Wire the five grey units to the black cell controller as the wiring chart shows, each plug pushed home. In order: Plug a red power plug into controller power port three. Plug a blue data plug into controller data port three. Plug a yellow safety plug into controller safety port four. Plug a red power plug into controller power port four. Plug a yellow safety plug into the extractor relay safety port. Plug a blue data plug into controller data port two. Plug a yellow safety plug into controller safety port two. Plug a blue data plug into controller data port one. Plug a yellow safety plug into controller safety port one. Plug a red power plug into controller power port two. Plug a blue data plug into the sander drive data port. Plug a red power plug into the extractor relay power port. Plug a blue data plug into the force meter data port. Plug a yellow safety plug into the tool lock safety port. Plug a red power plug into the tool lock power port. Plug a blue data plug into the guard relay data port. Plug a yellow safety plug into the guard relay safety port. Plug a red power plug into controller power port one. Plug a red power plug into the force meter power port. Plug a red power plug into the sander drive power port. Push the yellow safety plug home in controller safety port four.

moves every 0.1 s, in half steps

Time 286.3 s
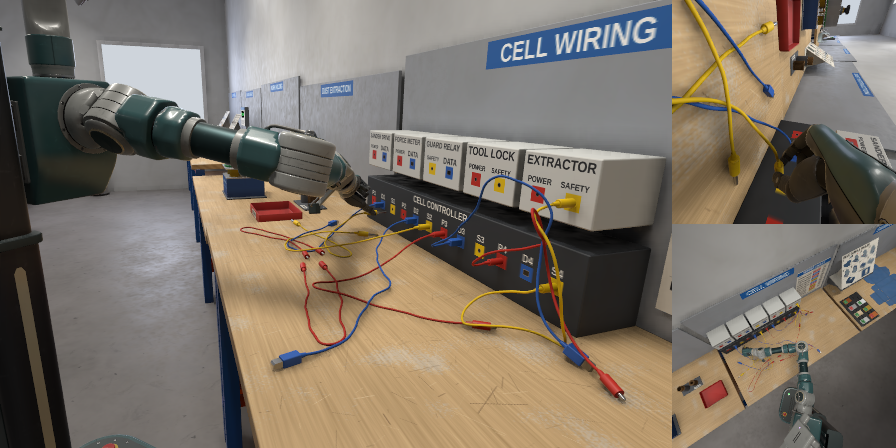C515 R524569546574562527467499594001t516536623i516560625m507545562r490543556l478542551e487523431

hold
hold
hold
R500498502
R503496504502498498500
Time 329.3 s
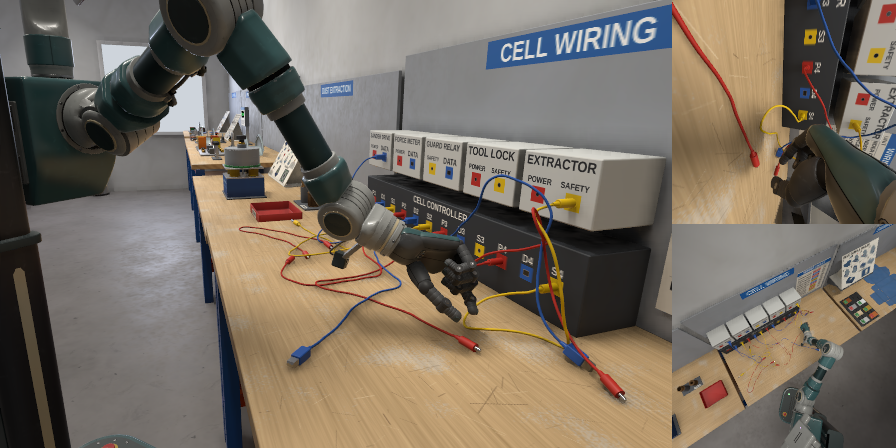C515 R549570397547562437581499559010t515529624i515564626m506544574r490540566l479539559e463470398

R498498500
hold
hold
R505520505498506500500
R510542508498510500500
R510552508500510500500
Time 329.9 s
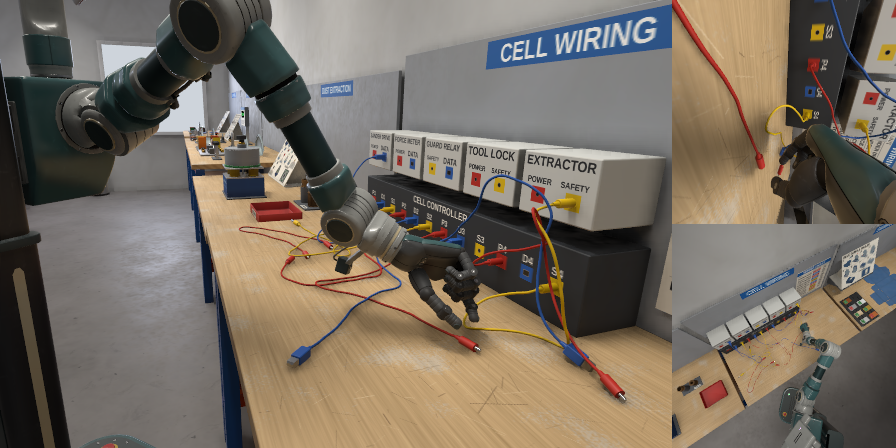C515 R550574397544562435583500556010t515529624i515564626m506544574r490540566l479539559e466474400

R505546505500506498500
R498534502
R496522501
R496512503
hold
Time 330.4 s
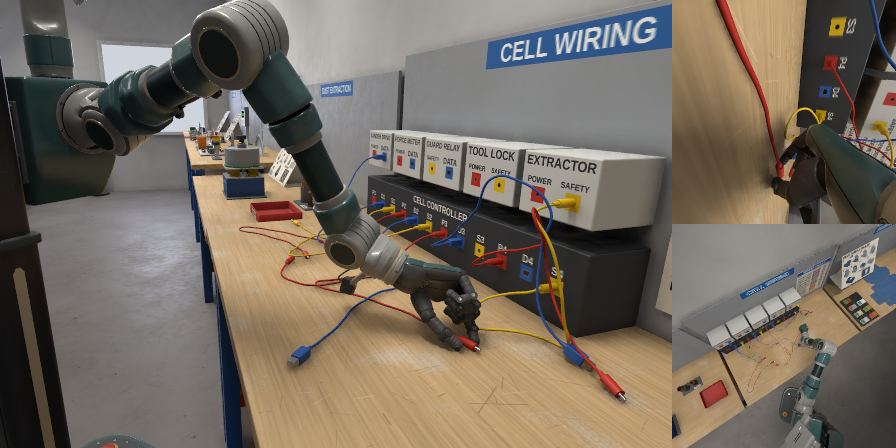C515 R551582397543561433585499553010t514529624i515564625m506544574r490540566l479539559e471481401

R498506502500500502500
Rt501500501
Rt502500501
hold
hold
R498504500
Rt503500500i500501500
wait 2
Rt502506500i501496500
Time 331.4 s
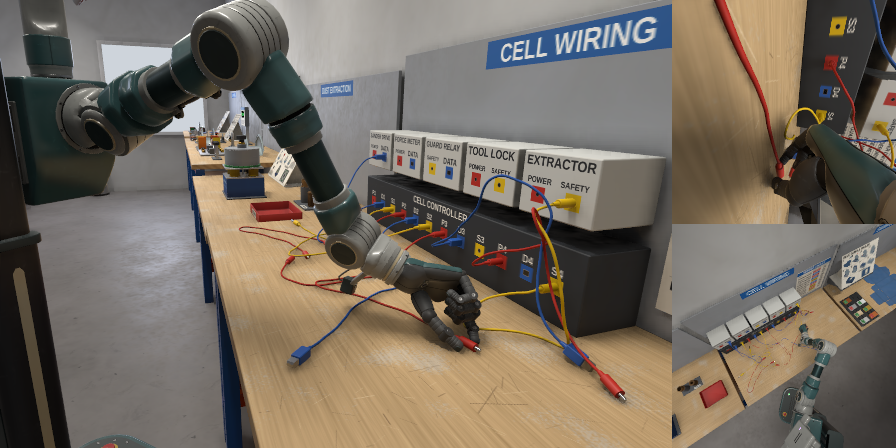C515 R551582397542561433585499553010t514529625i515564625m506544574r490540566l479539559e471481401

Rt501506500
Rt501506500
Rt501506500i501494500
R496504501t501506500
Rt501506500i501493500
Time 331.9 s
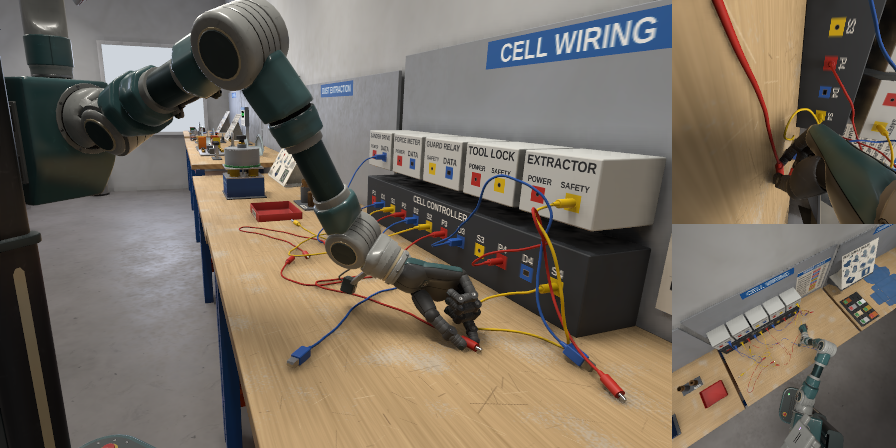C515 R551582398543561433585499553002t514536625i515562626m506544574r490540566l479539559e471481401

Rt501506498i501492498
Rt503517493i504480492m500500497r500500497l500500498
Rt504528487i506470486
Rt504530485i507467483m500500497l501500497
Rt504529486i507466483m500500497r500500497
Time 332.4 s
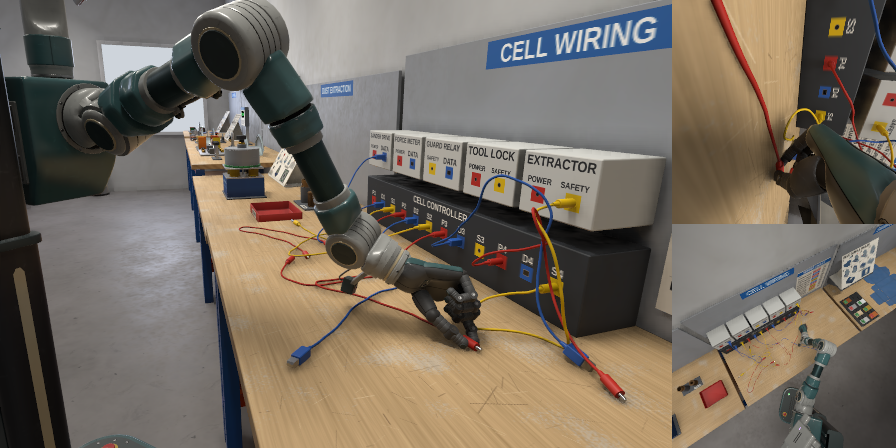C515 R551582398543561433585499553000t515539624i515561626m506544571r490540564l479539557e471481401

Ri507467483m500500497l501501498
Ri507467484m500500497r500500497l500500498
Rm500500497r500500497l500500498
hold
R496492499m500500497r500500497l500501498
R496470499
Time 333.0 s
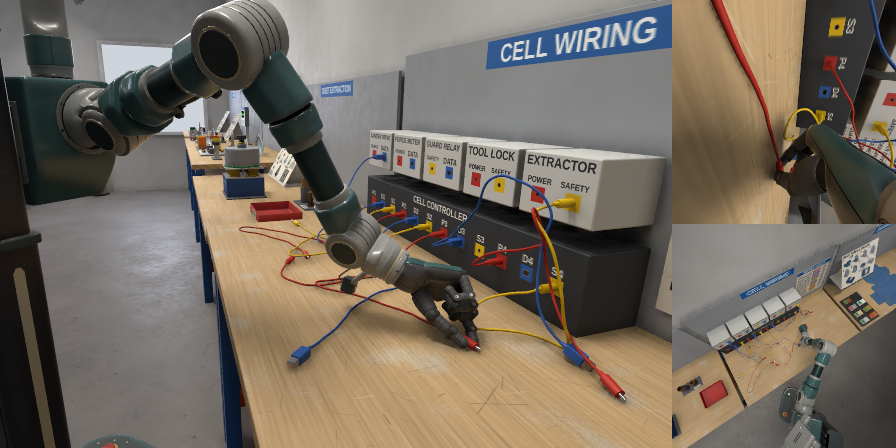C515 R551582398542561433585499553000t515539624i515560626m507544567r491540559l479540553e470480401

R498440500t503526489i506470486m500500497r499501498l500501498
R496422501t502518493i504477491m500500497r499501498l500501498
R496422501500502500500t501512496i503482494
R498432500t502513495i503483494m500501498r500501499l500501499
R500454500t502514495r500502499
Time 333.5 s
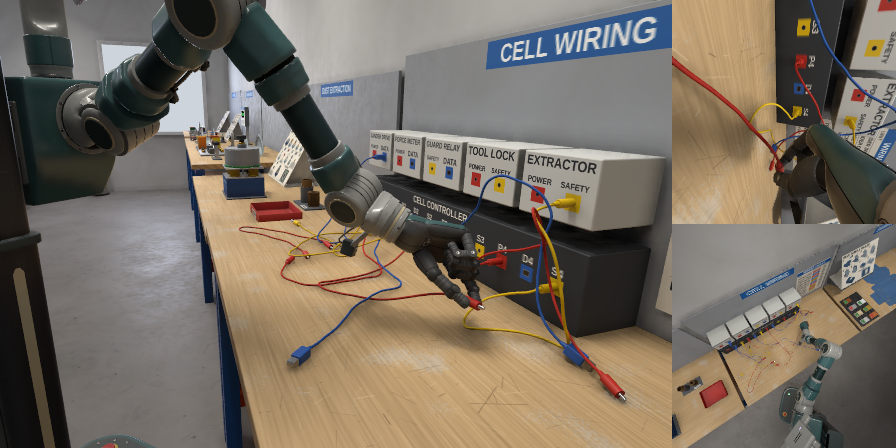C515 R551564398542561433585499553000t514537625i516559626m507544563r490541556l478542551e463467401

R500480500m500501500
hold
hold
hold
hold
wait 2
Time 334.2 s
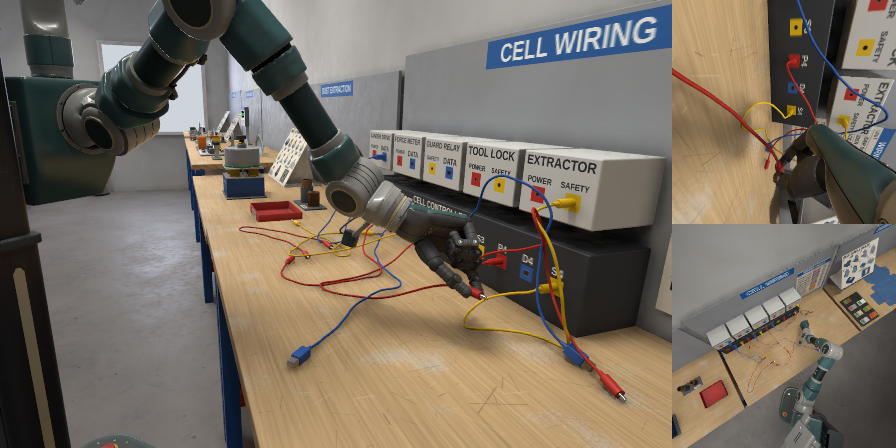C515 R551562398542561433585499553000t514537625i516559626m507545563r490543556l478542551e462465401

B499499500
B495494500
B487485501
B479475501
B472467501
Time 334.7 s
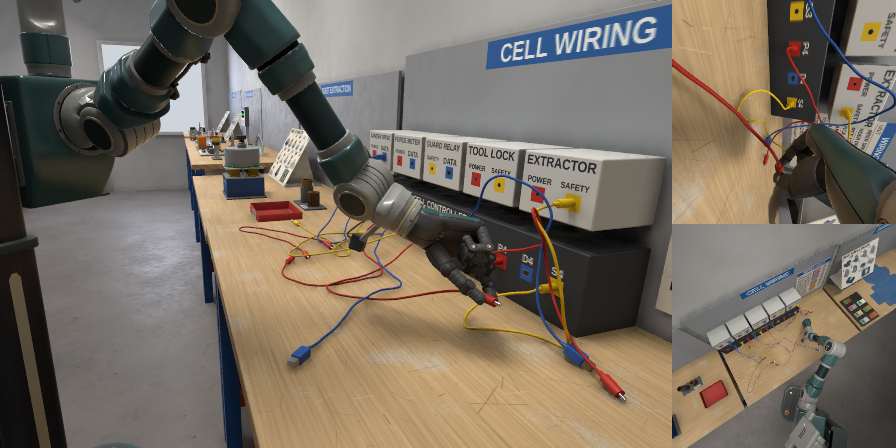C515 R555562389542561433585500553000t514537625i516559626m507545563r490543556l478542551e465466395

B467462501
B465459502
B465460502
B468462501
B472467501
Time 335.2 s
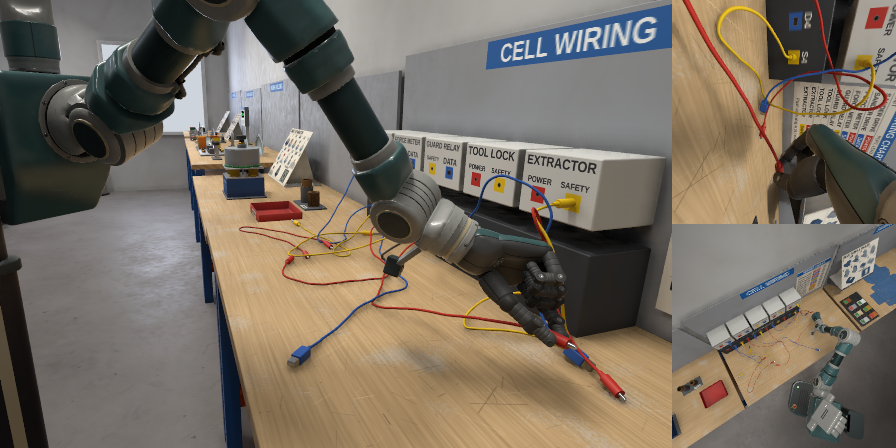C515 R567562364542561433585499553000t514537625i516559626m507545563r490543556l478542551e477465369

B478474501
B485482501
B493491501
hold
hold
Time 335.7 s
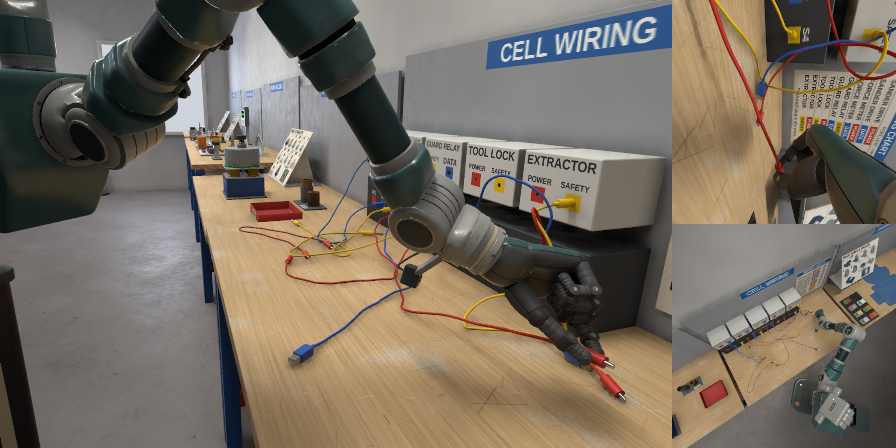C515 R571561357543561433584499554000t515537625i516559626m507545563r490543556l478542551e482465360

hold
hold
hold
hold
hold
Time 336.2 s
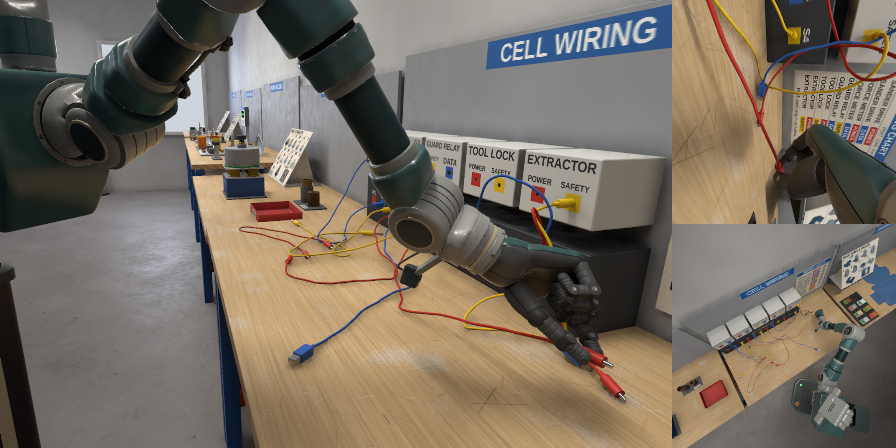C515 R571562357543561433585499553000t515537625i516559626m507545563r490543556l478542551e482465360

R494458542504482501500
R490418580509464504500
R482402593507454503500t502517494i503482493
R483408595505448503500t503520492i504479491
R485416597502444502500t503523491i504477490
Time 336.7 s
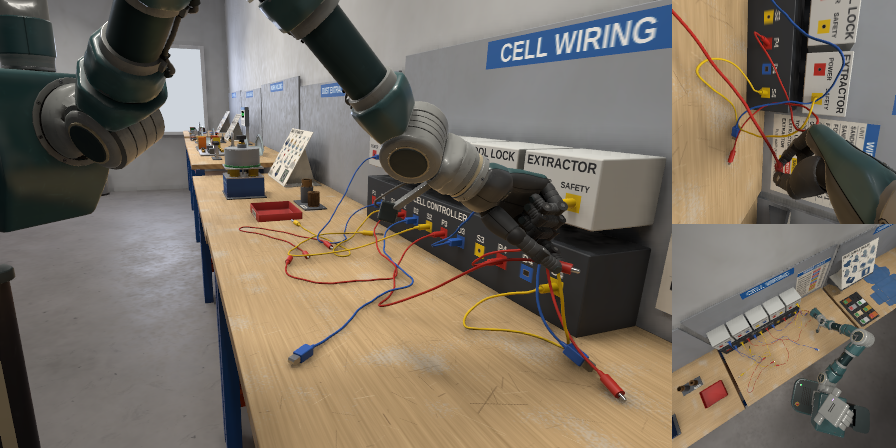C515 R569541379561565456559499580000t515537625i518559626m507545563r490543556l478542551e470455357

R485422597500440500500t503526489i504474488
R487436598500434498500t504529487i502472486
R496452601497432496500t506531485i504469484
R511474602497430496500
R524496605499430496500
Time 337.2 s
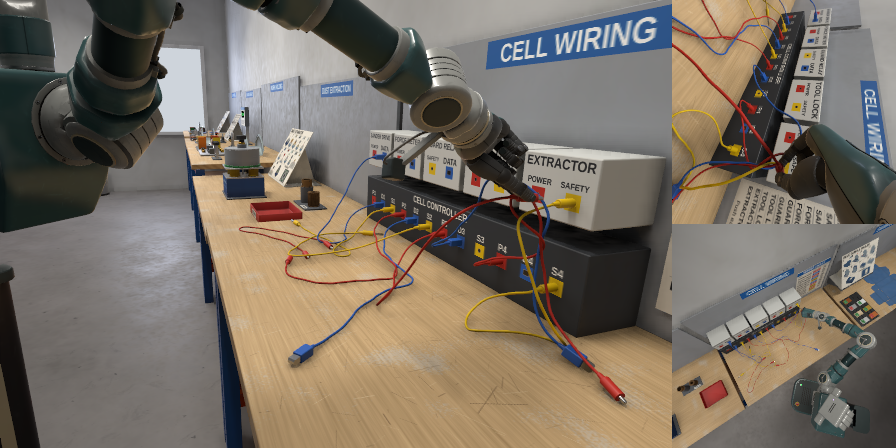C515 R569529408577564498502500600000t512538624i516558626m507545563r490543556l478542551e466463347

R531516610501432496500
R530526606503436495500
R516518570503460495500
R501506526502486498500
R494496501t507528488i506472487
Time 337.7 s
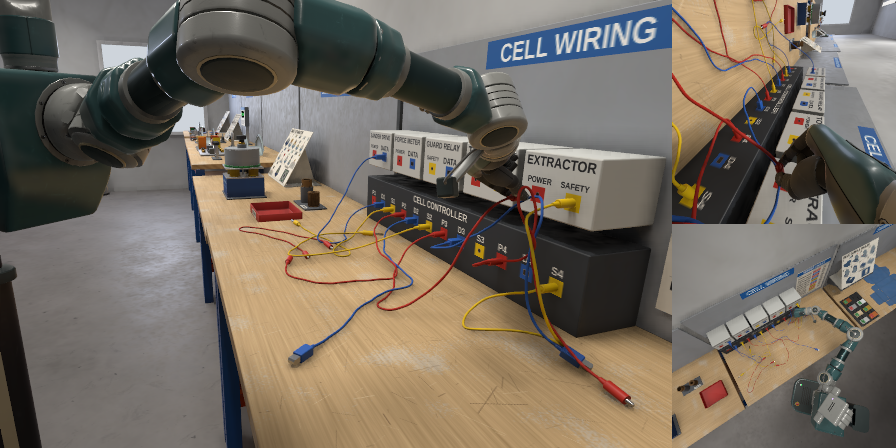C515 R574534426574562528465500594000t512538624i516558626m507545563r490543556l478542551e482483349

Rt506520493i504480492m500500499
Rt505515495i503485495
hold
hold
Rm500500501
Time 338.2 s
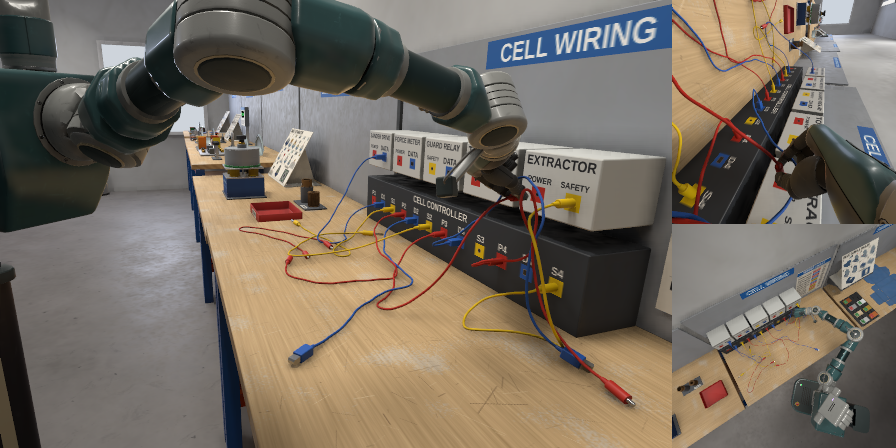C515 R574533426574562528466499594000t512538624i517559626m507545562r490543556l478542551e482484349

hold
hold
hold
hold
hold
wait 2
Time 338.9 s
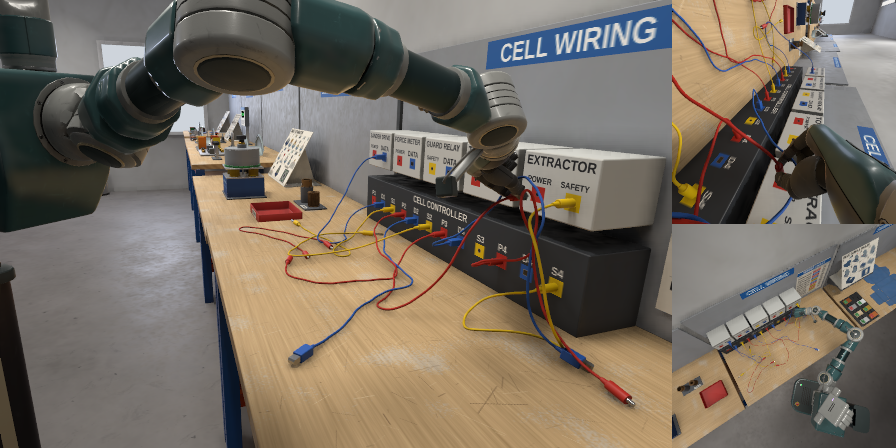C515 R574533426574562527466499594000t512538624i517560626m507545563r490543556l478542551e482484349

R503498504500504500500
R505498505500508500500
R506500507500510500500
R505498505500510500500
R507496505498508500500
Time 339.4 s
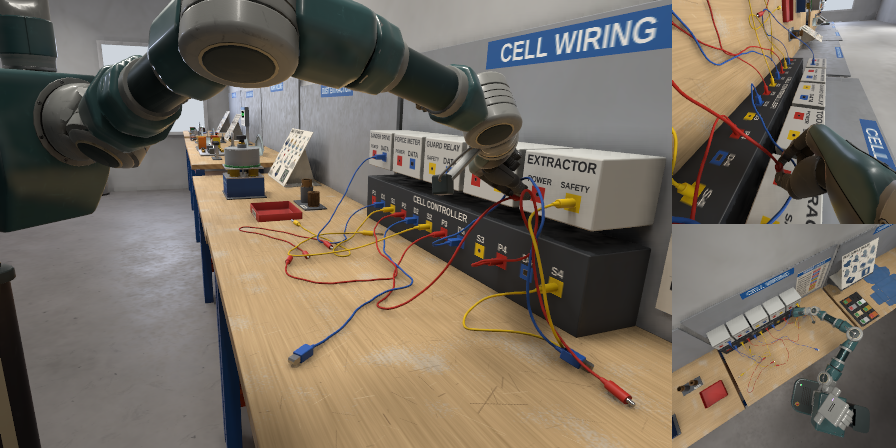C515 R576533427575562522473499596000t512538624i517560626m507545563r490543556l478542551e482482350

R507496505498506500500
R505498503
R505500503
R505500503
R505500503
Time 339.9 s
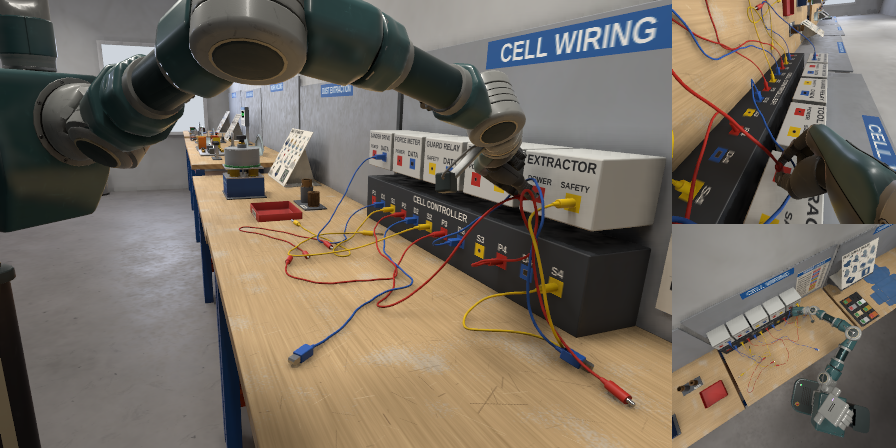C515 R579533428576562520474500597000t512538624i517560626m507545563r490543556l478542551e484481352

hold
Rt504516495i501483494
R500498502t504515495
hold
R502498500t505518494i503481493
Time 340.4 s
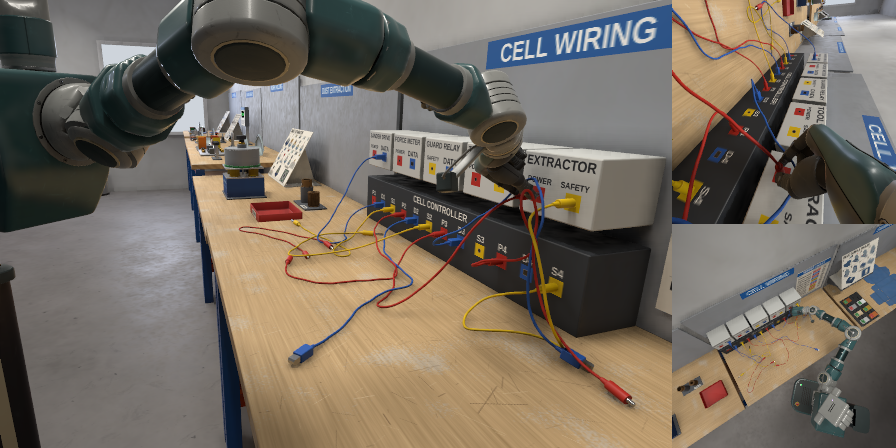C515 R579533428576562520474500597000t512538624i516559626m507545563r490543556l478542551e484481352

R504498499t505521492i504478491
R507498503t506524490i505475489
R509498504t506527488i505472487
R511500504t506530486i506470485
R511500504t506532485i506468484
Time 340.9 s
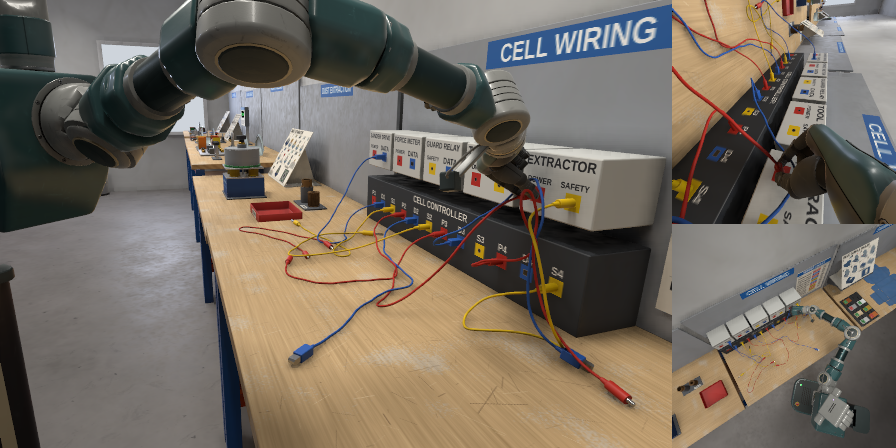C515 R580533428575562520474500597000t512538624i517559626m507545563r490543556l478542551e485482353

R513500503
R513500503
R513502503
hold
hold
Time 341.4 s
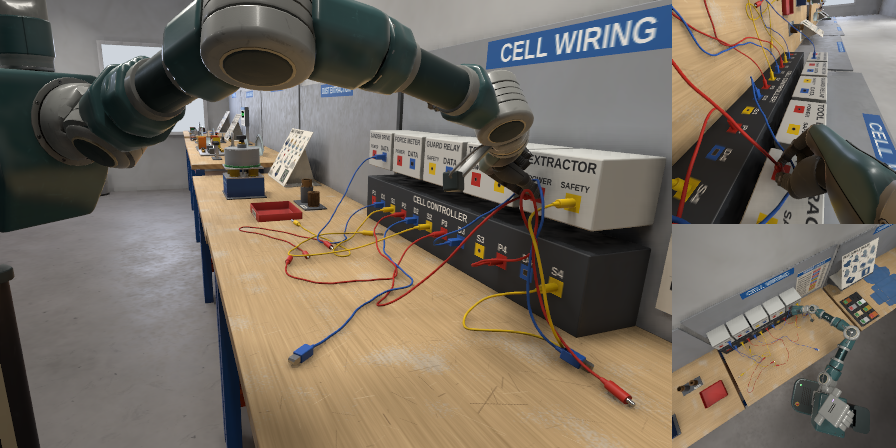C515 R581533429575562521474500597000t512539624i517559626m507545563r490543556l478542551e486482354

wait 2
R502500502t507531485
R496500501t506526488i504473487m500499501r500500501l501499501
R496500499t505510496i501488495m500499505r500497503l501498504
Rt504495500i499502499m500499507r500498506l500499505
Rt504491500i499505499m499499509r500498509l500499505
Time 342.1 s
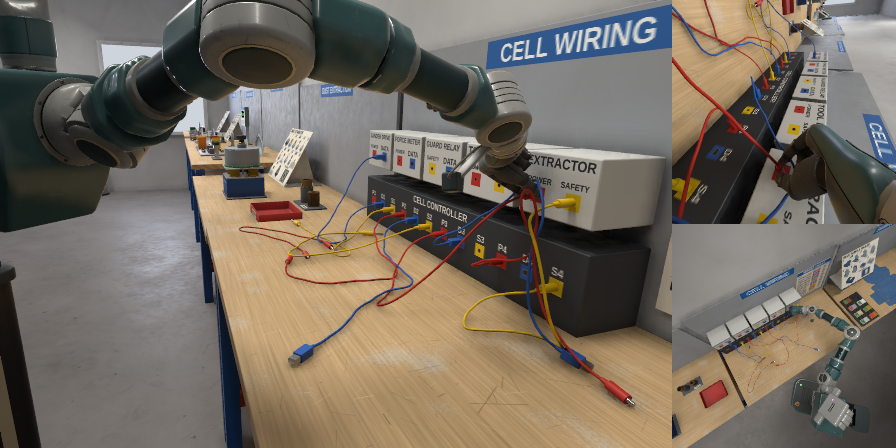C515 R581533429576562520474500597000t512537624i516560626m507544567r490540559l479540554e486482353

R491496498t504490501i498506500l500499503
R465478489m500499504r500500504l500500502
R434458477t501498500i499504500m500500502l500500502e449472461
R403452465t500501500i500501500
R387462456502500498500
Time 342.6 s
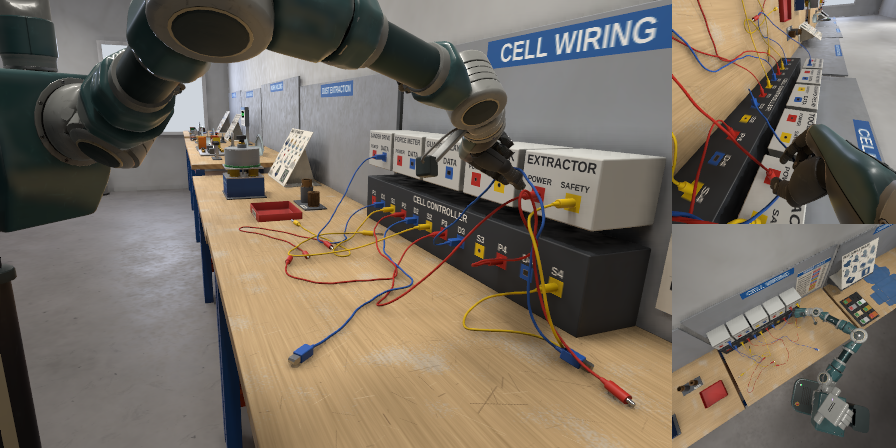C515 R568527424576562520475500597011t516529624i515566625m506543574r490540566l478540558e475475346

R386486444503500495500i500499500
R400516431502498491500l501499501
R433554422503498487500
R467586419503498485500
R495604424503498487500
